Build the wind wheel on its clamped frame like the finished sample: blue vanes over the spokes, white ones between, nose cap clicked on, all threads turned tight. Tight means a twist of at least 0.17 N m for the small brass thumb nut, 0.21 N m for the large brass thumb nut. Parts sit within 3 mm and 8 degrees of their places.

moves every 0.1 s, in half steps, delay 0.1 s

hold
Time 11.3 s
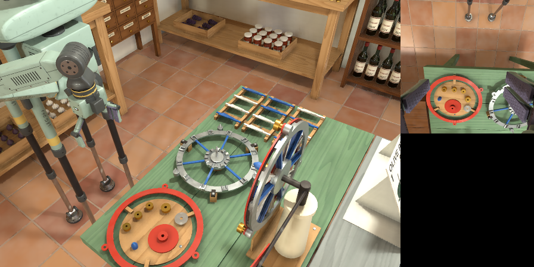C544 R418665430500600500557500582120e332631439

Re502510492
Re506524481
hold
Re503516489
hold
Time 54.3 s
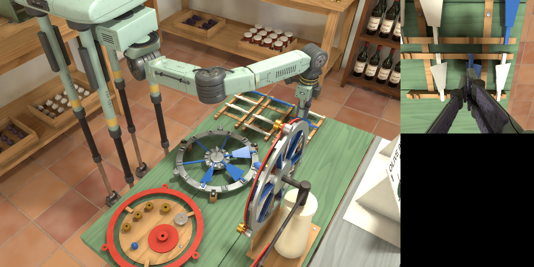C544 R589708494500600500560500580000e503651464

R528500535
R517504523
R510506515
hold
hold
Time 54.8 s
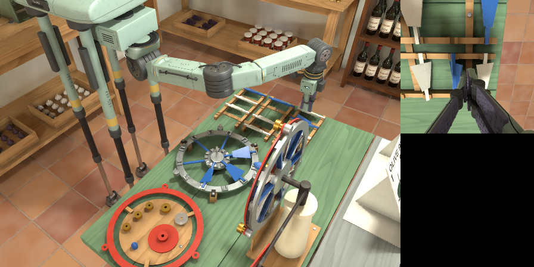C544 R594708501500600500560500580000e509651471

hold
R511502494
R522506490
R519516492
R507522496
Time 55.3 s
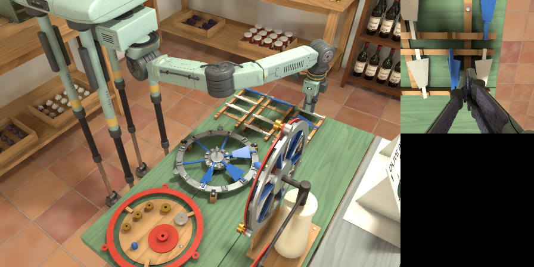C544 R597710499500600500560500580000e511652473

R500524500
R500524500
R500518500
R500510500
R499504498
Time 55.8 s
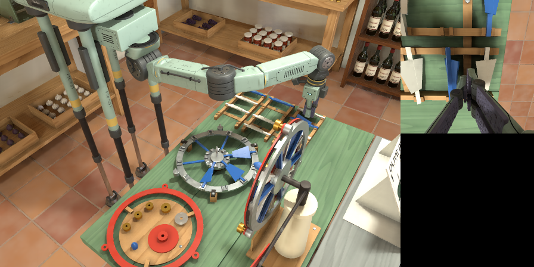C544 R597715499500600500560500580000e511655473

R498502496
R497498495
R494492494
R494490492
R493492490
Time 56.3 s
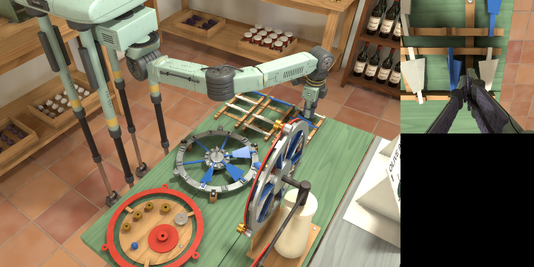C544 R597714498500600500560500580000e510655472

R493496490
R493500490
R493502490
R492502489
R491500487
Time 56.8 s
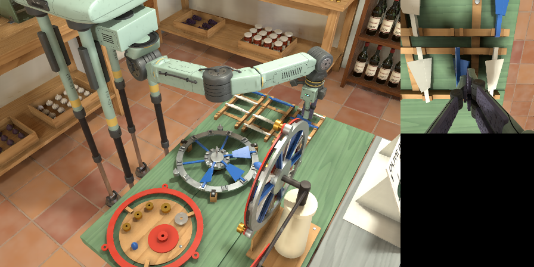C544 R595713496500600500560500580000e508654469

R492502489
R493502490
R494500494
R494498494
R494496494
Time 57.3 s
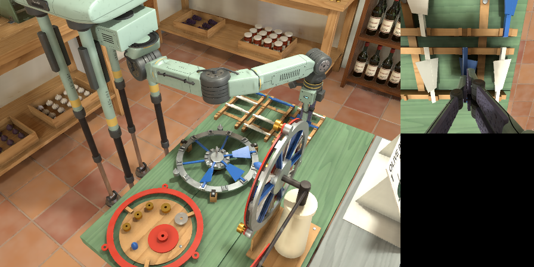C544 R593713493500600500560500580000e506654467

R497490495
R499484498
R501476502
R501474502500502500540
R500482500500506500540
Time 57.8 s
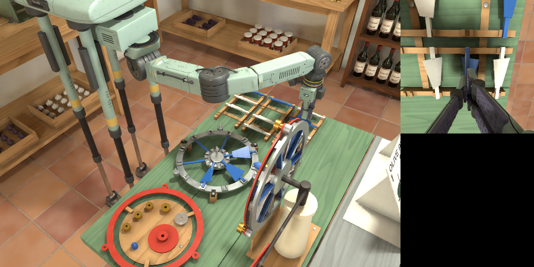C544 R592709493500600500561500580000e506652467

R499494498500512500540
R499500498500532500540
R500500500500552500540
R498500501500574500540
R498500501500590500540
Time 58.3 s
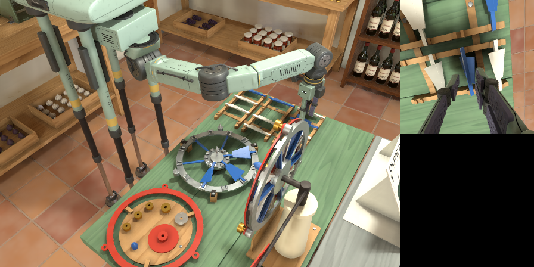C544 R592708493500600500584500554038e505650467

R497500499502596499533
R498500501502598499500
R498500501500596500500
R498500501501594502500
R498500501500584500500
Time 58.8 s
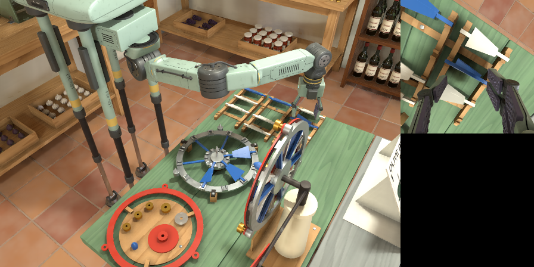C544 R592708493500600500596500472071e505648467

R499500498500568500500
R500498500500542500500
R500500500502524499500
hold
R499500498500502500500
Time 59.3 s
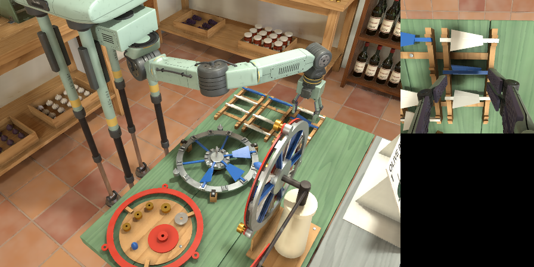C544 R591708493500600500579500439071e504647467

hold
hold
R511504508
R522506516
R530508522
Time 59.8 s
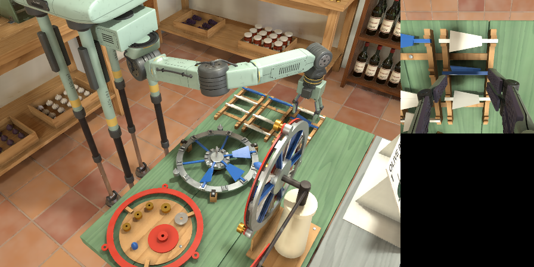C544 R593709494500600500580500439071e506648469

R531508520
R526508518
R518508513
R510512506
R504518500
